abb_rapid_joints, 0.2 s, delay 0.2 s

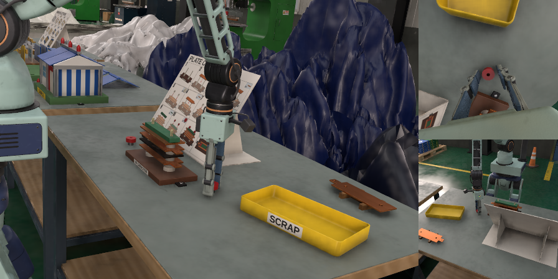R joints 21 49 21 106 -33 31 -109, 507 -36 23, 0 0 -100, -76 -65 0, 47. Torso joints 402. Base. Camera -79 -934 457, 51 81 -29, 86 -51 9
MoveAbsJ [21.1,49.1,21.4,105.9,-33.0,31.0,-108.5], vmax, fine, tool0;
g_MoveTo 47.0;
Set_torso [402.1];
Set_base [0.0,0.0,0.0];

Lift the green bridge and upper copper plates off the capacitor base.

MoveAbsJ [21.2,48.8,21.6,106.0,-32.8,31.3,-108.6], vmax, fine, tool0;
g_MoveTo 71.6;
Set_base [-0.1,0.1,0.0];
